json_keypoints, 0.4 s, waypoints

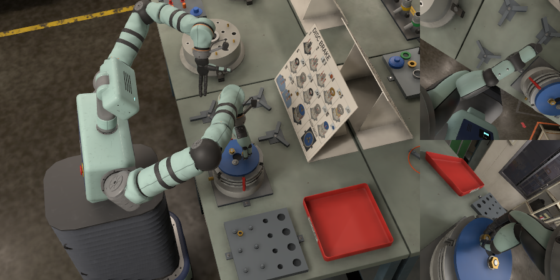R 499 -129 1030, 0 0 -100, 4 -100 0, 11, tips 13 28 104, 18 50 105, 3 52 105. L 419 113 1112, -21 -89 -41, 9 -44 89, 71, tips 101 -4 42, 19 -89 104, 4 -85 108. Base. Camera 246 -1158 2545, 8 59 -80, 97 -23 -7
{"right": {"points": [498.2, -129.6, 1149.7, 498.0, -113.8, 1029.8, 499.2, -144.5, 1029.6], "thumb": [12.8, 27.6, 103.8], "index": [17.5, 50.1, 105.0], "middle": [3.1, 51.9, 104.7]}, "left": {"points": [444.4, 219.2, 1161.4, 423.5, 92.8, 1152.5, 415.5, 132.8, 1071.0], "thumb": [100.8, -3.6, 42.3], "index": [19.2, -89.4, 104.0], "middle": [3.9, -85.4, 107.8]}, "base": [0.0, 0.0, 0.000]}

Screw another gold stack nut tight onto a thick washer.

{"right": {"points": [496.7, -131.4, 1149.6, 505.0, -125.0, 1029.7, 489.5, -137.6, 1029.6], "thumb": [14.5, 38.2, 100.8], "index": [17.6, 41.5, 102.5], "middle": [3.6, 48.5, 103.7]}, "left": {"points": [444.0, 218.9, 1161.7, 423.1, 92.5, 1152.9, 415.0, 132.6, 1071.1], "thumb": [101.0, -3.7, 42.1], "index": [19.1, -89.9, 104.0], "middle": [3.8, -86.2, 107.1]}, "base": [0.1, 0.0, 0.000]}
